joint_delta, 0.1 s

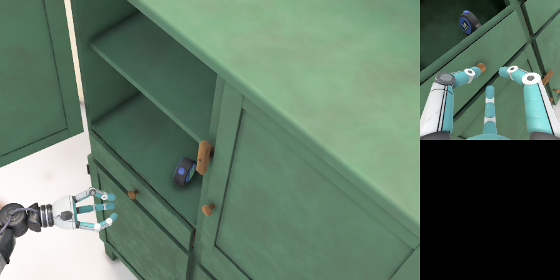R joints 56 58 58 -87 -59 -118, 258 -682 771, -42 -90 -4, -39 22 -89, 39, tips 0 -28 147, 23 13 147, -23 13 147. Torso joints 302. Camera -446 -317 2176, 42 -41 -81, -62 -78 8

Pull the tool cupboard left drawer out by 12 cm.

R500500500499500500501t500500500i500500500m500500500 T496
